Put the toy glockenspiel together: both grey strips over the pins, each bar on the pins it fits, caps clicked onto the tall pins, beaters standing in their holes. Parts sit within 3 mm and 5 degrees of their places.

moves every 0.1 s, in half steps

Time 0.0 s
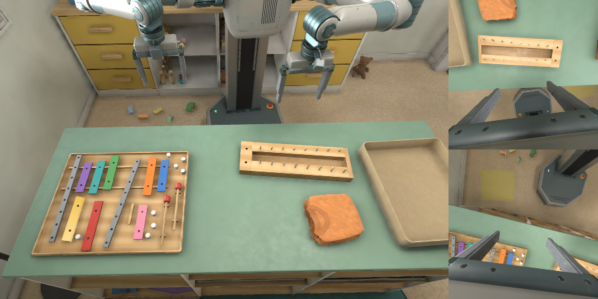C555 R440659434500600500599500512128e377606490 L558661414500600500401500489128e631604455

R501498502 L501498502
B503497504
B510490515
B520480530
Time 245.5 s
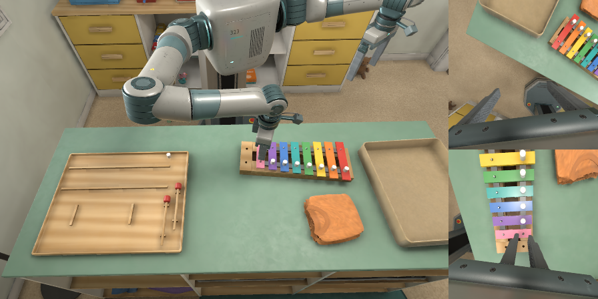C555 R525695379501600499469500405025e441616371 L623660450500600499421500439128e670619515

R375506516501546502500
R375506516501546502500
R374506518501546502500
R374504518500546500500
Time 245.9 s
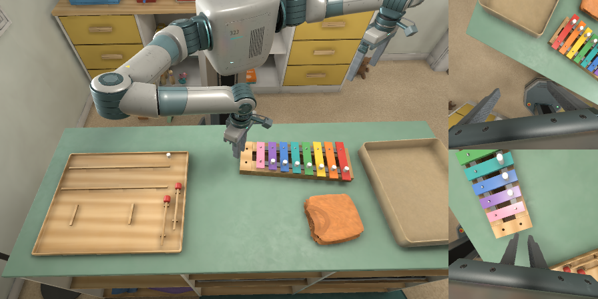C555 R504696382500600500444500417025e420617376 L623661450500600500421500439128e670619515

R376504519500546500500e377514552
R377504517500546500500e381516560
R377506517501546502500e379522566
R376506519501546502500e384530573
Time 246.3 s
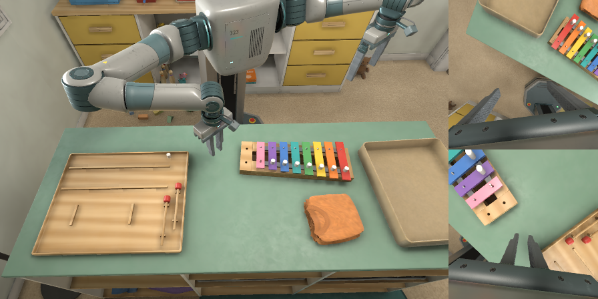C555 R483697385501600500424500435025e398620386 L623661450500600500421500439128e670619515

R374506518501546502500e383534583
R376506519500546500500
R376506519499546502500
R376506519499546502500
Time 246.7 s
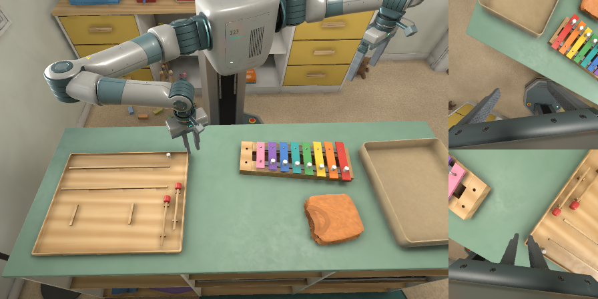C555 R461698388501600500409501459025e377627402 L622661450500600500421500439128e670619515

R379508517499546502500
R387522516499542502500
R402536514499536502500
R435548511501524502500
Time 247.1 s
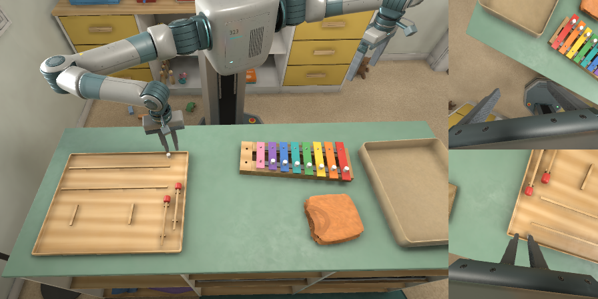C555 R442702391501600499401500483025e362636422 L622660450500600500421500439128e670619515

R465548507
R489534503
hold
hold
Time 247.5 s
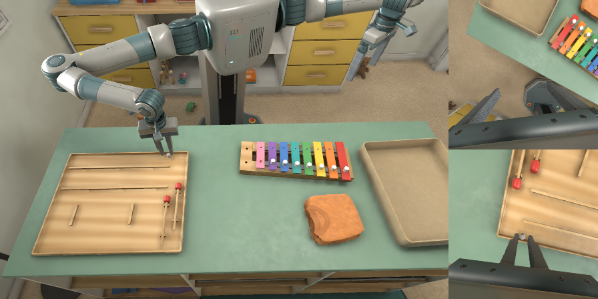C555 R437709391500600500401500489025e360639426 L623661449500600500421500439128e670619515

hold
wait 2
R501498502
R503498503
hold
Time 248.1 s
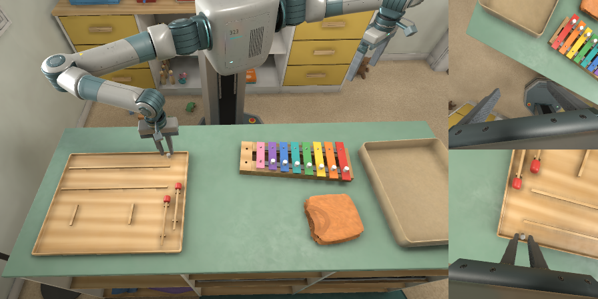C555 R437709391500600500401500489025e360639426 L622661450500600500421500439128e670619515

hold
hold
R501512498501502498500
R501528496
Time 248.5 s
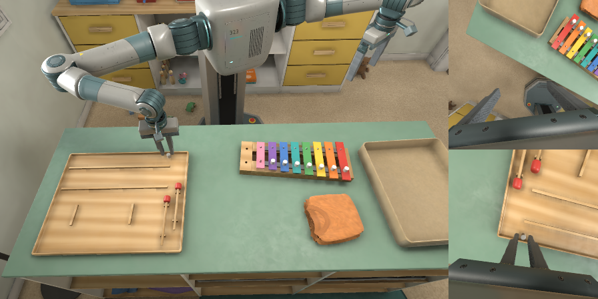C555 R438710391500600500401500489025e360639425 L622661450500600500421500439128e670619515

R499540496
R498540499
R499526502
R499512502
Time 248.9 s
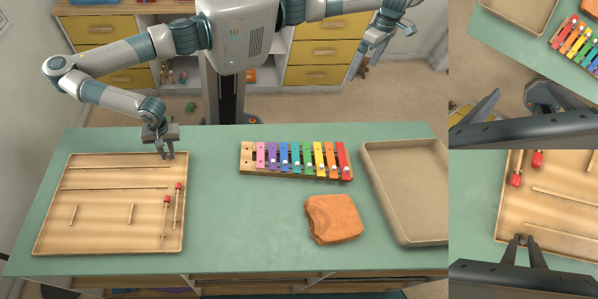C555 R438716391500600501401500489025e360639425 L622661449500600500421500439128e670619515

hold
hold
R500498500498500499484
hold
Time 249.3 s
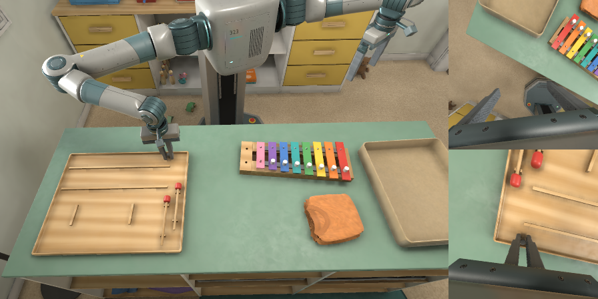C555 R438716390500600500401500489015e360639425 L622661450500600500421500439128e670619515

hold
hold
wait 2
R499478502
R501456502
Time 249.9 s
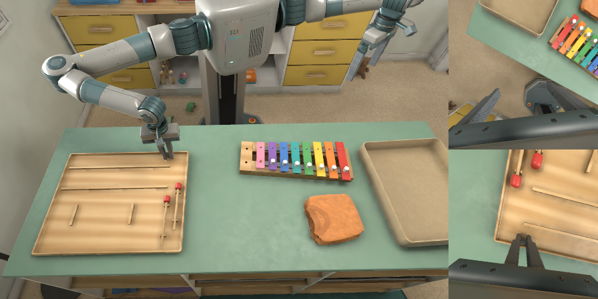C555 R438715390501600500401501489015e360639425 L622661450500600500421500439128e670619515

R504426501
R512408501500496500500
R538404496502490501500
R569416493502482501500e550452421
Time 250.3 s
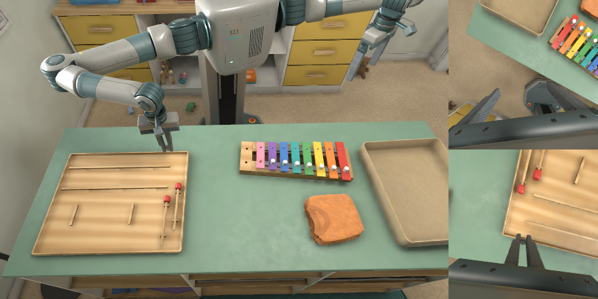C555 R440702390501600499401501487015e361637424 L622660450500600500421500439128e670619515

R603444488501474502500e573438388
R623468485500470500500e595432379
R633488486500468500500e610436377
R635492484501466498500e615442387
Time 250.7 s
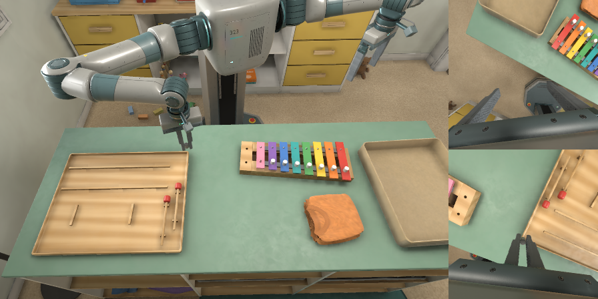C555 R462694387499600500405500469015e376626404 L623661449500600500421500439128e670619515

R637496485501466498500
R637496485499466498500
R638496483499466498500
R638496483499466498500e640470423
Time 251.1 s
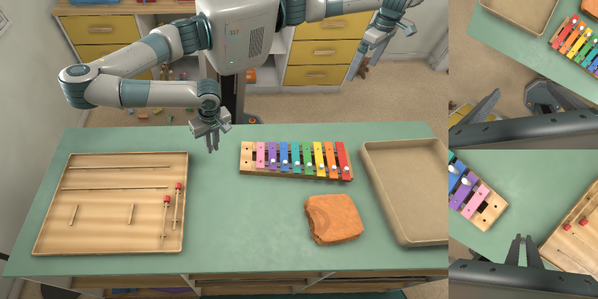C555 R485694384500600500413500450015e398619386 L623661449500600500421500439128e670619515

R636496483501466498500
R637496485501466498500
R635496484499466498500
R635496484499466498500
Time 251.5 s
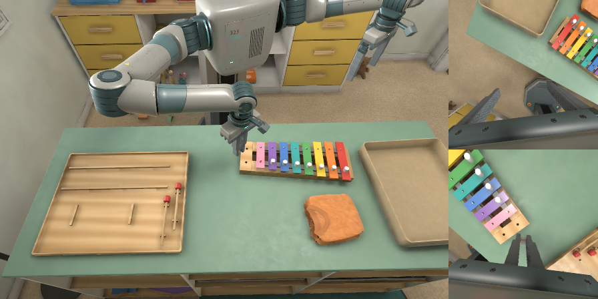C555 R509693381500600501425500434015e422615375 L623661450500600500421500439128e670619515

R629506485499468498500e632498469
R616514485499470498500
R582530490499480498500
R543538494499488498500
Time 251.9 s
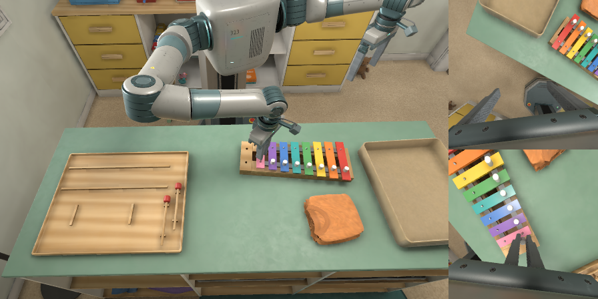C555 R527696379500600501436500423015e443615371 L623661450500600500421500439128e670619515

R513532498
hold
hold
hold
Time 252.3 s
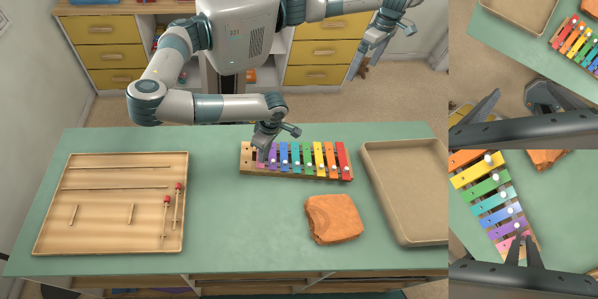C555 R529700378501600500438501422015e445618370 L623661450500600500421500439128e670619515

hold
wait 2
R496498501
hold
hold
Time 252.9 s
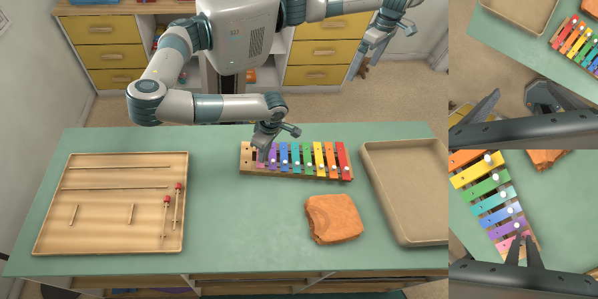C555 R529700378501600500438500422015e445618370 L623661450500600500421500439128e670619515

hold
R498500499
R498502499
R500506500
R499510502
R499512502
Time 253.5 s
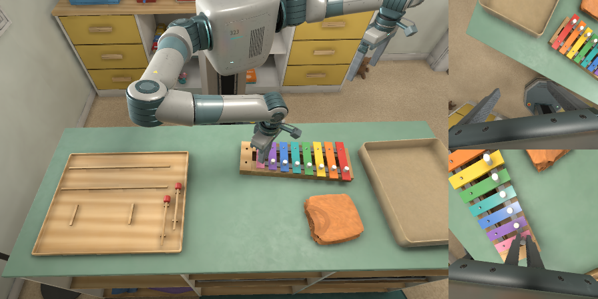C555 R529701378501600500438500422015e445618370 L623661450500600500421500439128e670619515

R498512501
R498510501
R498510501
R498512499
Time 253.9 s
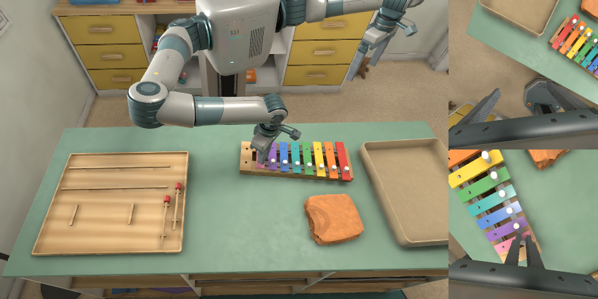C555 R529703378501600500438500422015e445620369 L623661450500600500421500439128e670619515

R498512499
R498512499
hold
hold
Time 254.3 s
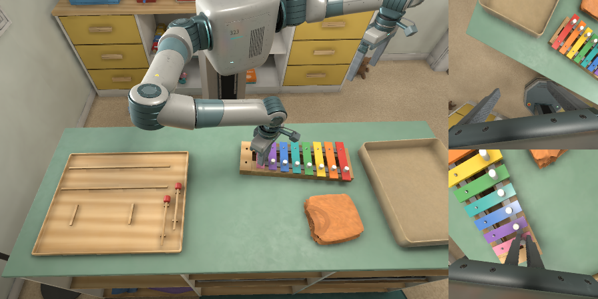C555 R529705378500600500438501422015e445621369 L623661450500600500421500439128e670619515

hold
R498500501500500500510
R498500501500500500507
R498498501
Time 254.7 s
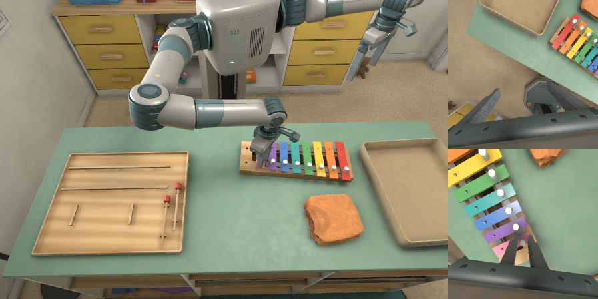C555 R529705378500600500438501422023e445621369 L623661450500600500421500439128e670619515

R497488503
R494476507
R490470507
R490470507
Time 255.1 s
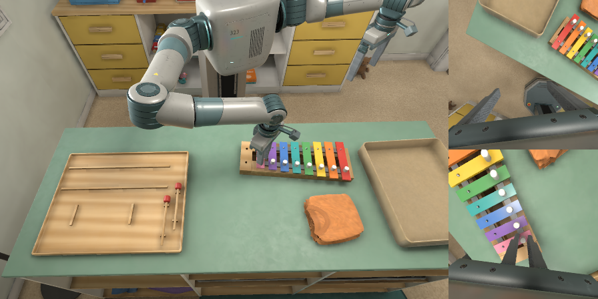C555 R528702378500600500438501422022e444620370 L623661450500600500421500439128e670619515

R492480506499500502500
hold
hold
R498498499500500500478
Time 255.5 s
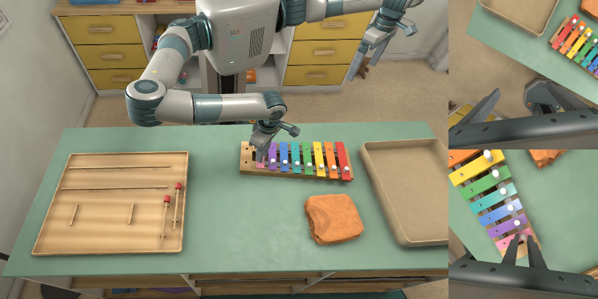C555 R527700379500600500438500422022e444618370 L623661450500600500421500439128e670619515

hold
hold
hold
R498500501
R498508501
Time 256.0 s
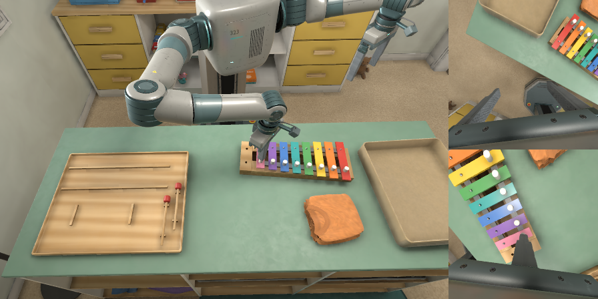C555 R527700379500600500438500422000e444618370 L623661450500600500421500439128e670619515

R498518501
R499526502
R499528502e503512497
R498524501
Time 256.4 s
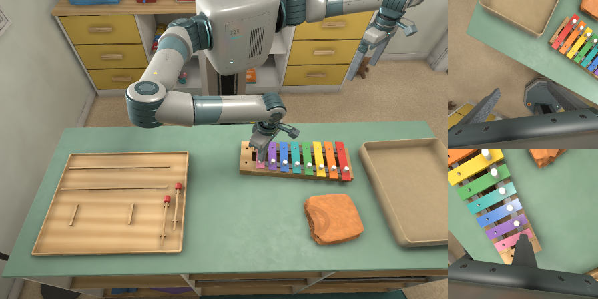C555 R527702379500600500438500422000e444619370 L623661450500600500421500439128e670619515

R498524501
hold
hold
hold
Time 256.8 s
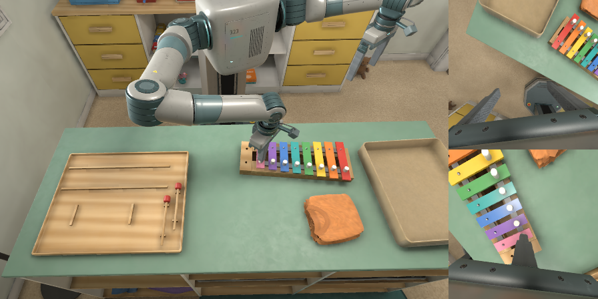C555 R527702379500600500438500422000e445619370 L623661450500600500421500439128e670619515

R498506501
R494486500501502498500
R476464491495508495500
R452446480491516489514
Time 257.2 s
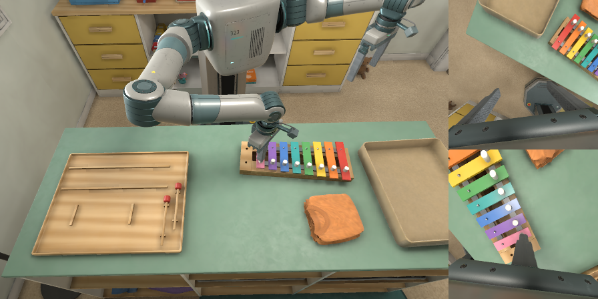C555 R526699378501600499436500423000e443618370 L623661449500600500421500439128e670619515

R424454468485526485500
R408478459484530483500
R400498451480534482500e367514535
R398506448480534482500e370522542
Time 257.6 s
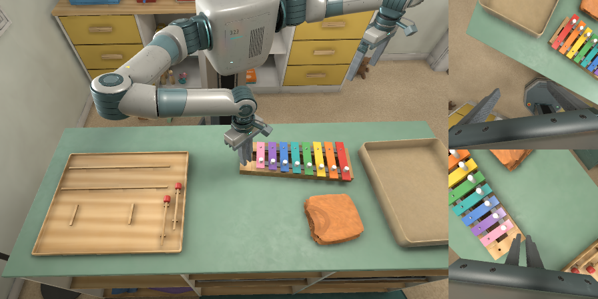C555 R510695371510599488423500436014e422617375 L623660450500600500421500439128e670619515

R396506450478536483500e372522549
R393506451477536485500e381526553
R393504451475536487500
R394506449475534487500
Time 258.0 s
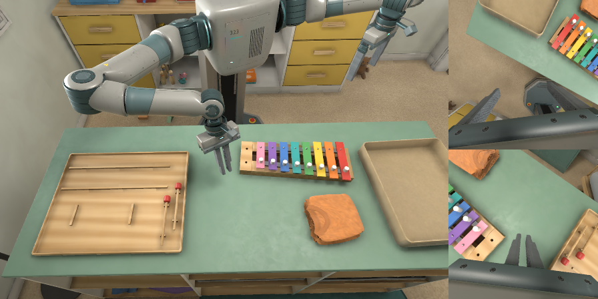C555 R492697362515595471411500454014e401621384 L623661450500600500421500439128e670619515

R394506449474534488500
R392504448474534490500
R391504450473536492500
R391502450473536494500e428530563
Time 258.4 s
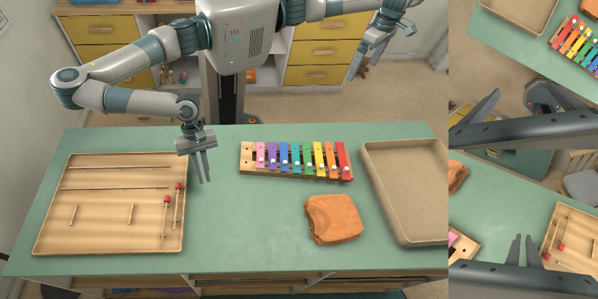C555 R474698353513588454404500473014e383629396 L622661450500600500421500439128e670619515

R391502450473536494500e432528564
R391504450472534496500e439526562
R400520455474532497500
R413536463478528498500
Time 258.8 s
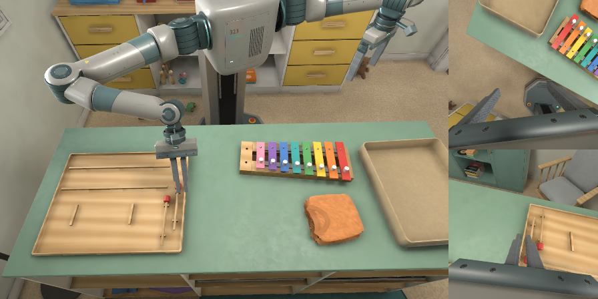C555 R458699345506580441400500490014e372634407 L622660450500600500421500439128e671619515

R443548475485518500500
R470546487
R490530497498504501500
hold
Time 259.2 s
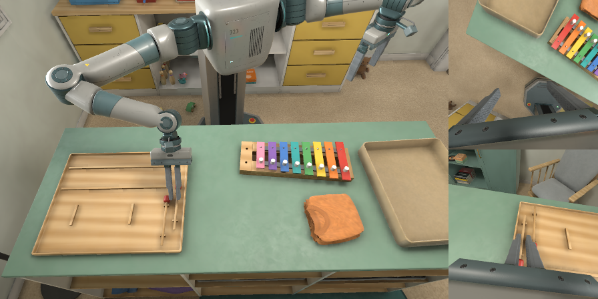C555 R450707342501577436400500499014e370637409 L622661449500600500421500439128e671619515

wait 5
R501498502
hold
hold
R502514501
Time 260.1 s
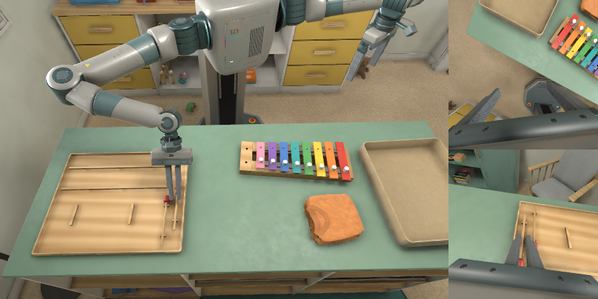C555 R451707342500577436400500499014e371637409 L622661450500600500421500439128e671619515

R504530501498498499500
R504542501
R501540502
R499526502
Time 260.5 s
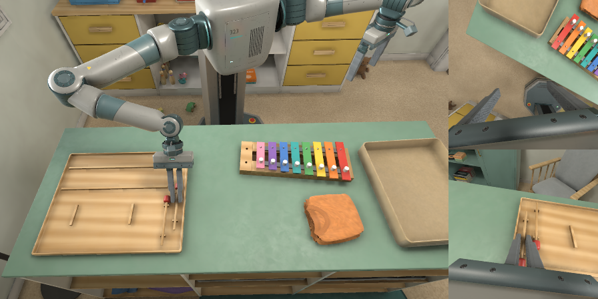C555 R451713342501576435400500498014e372639408 L622661450500600500421500439128e671619515

R499512502
hold
hold
R499498502500500500486
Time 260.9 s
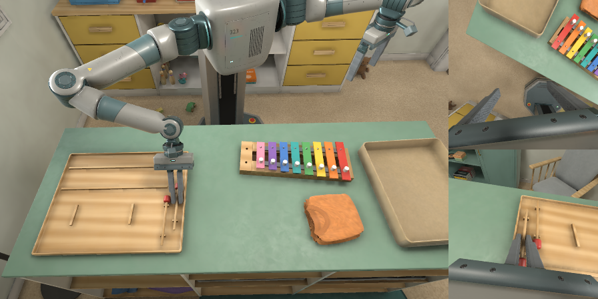C555 R451715342501576435400500498014e372639407 L622661450500600500421500439128e671619515

hold
hold
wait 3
R499478502
R501454502502500501500
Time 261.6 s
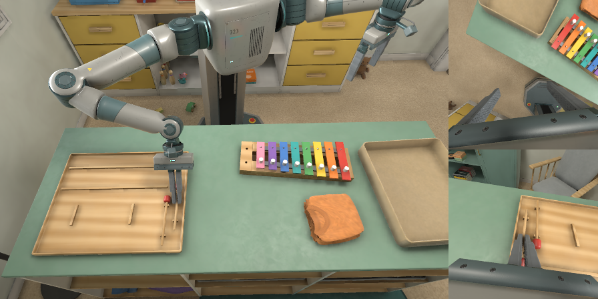C555 R451715342501576435400500498007e372639408 L622661450500600500421500439128e671619515

R505422505504504499500
R511404512511510499500e513464485 Le499500498
R522412519519520499500
R530432527527526499500
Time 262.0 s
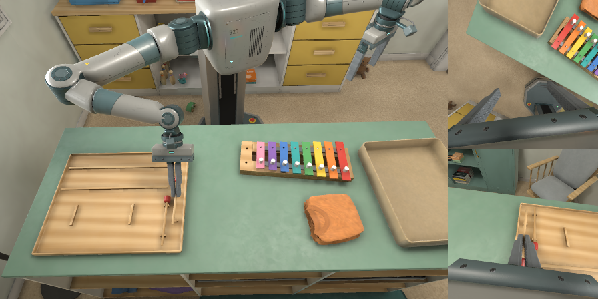C555 R453701343499580439400501503007e373634407 L622660450500600500421500439128e670619515

R536458533532532499500
R540474536534534497500
R541482539535534495500
R542484537533534493500
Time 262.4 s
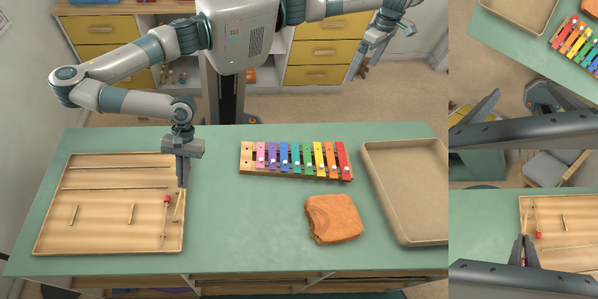C555 R459695349490590457403500523007e383628396 L623661449500600500421500439128e670619515

R542484537532534490500
R542484537532534488500e542474468
R543484537531534486500
R543482537532534484500
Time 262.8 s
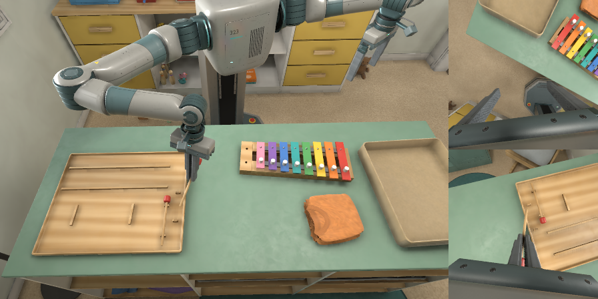C555 R466693355490597477409500542007e391624390 L623661450500600500421500439128e670619515

R546482536530534483500
R546482536530532482500
R548482535528532481500
R548482535527534479500
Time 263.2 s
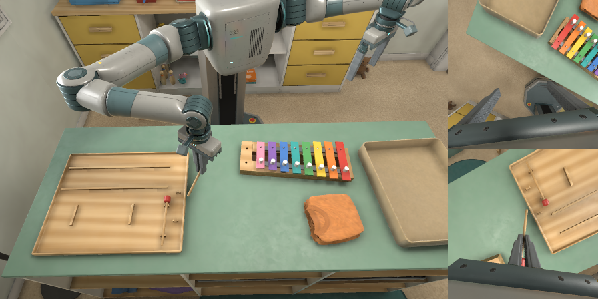C555 R475690361497600496419500559007e395622387 L623661450500600500421500439128e670619515

R550480535525534478500
R550480535526534476500
R551478533524534474500
R551480531524534474500
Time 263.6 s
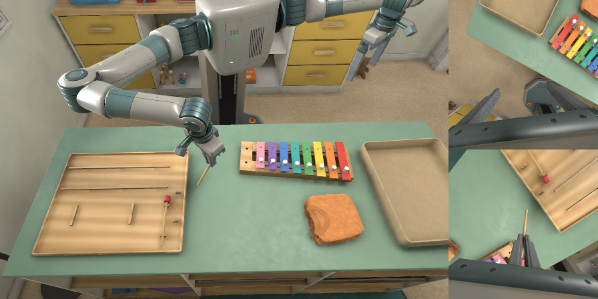C555 R483687366511599510433500574007e395623387 L623661450500600500421500439128e670619515

R551478531520534473500e487504509
R552478529520532473500
R552476529519534470500
R552476529517534469500
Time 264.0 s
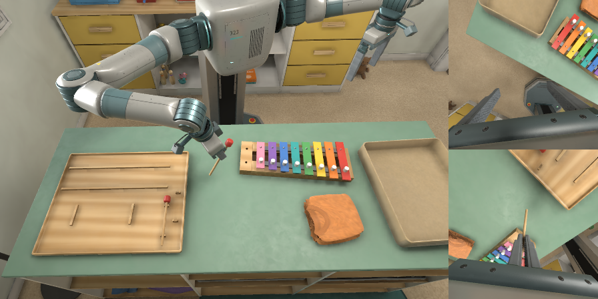C555 R493683371530594518449500586007e393624389 L623661450500600500421500439128e670619515

R553476527516534467500
R551476527514534466500
R553476525512532466500
R551476525509534467500
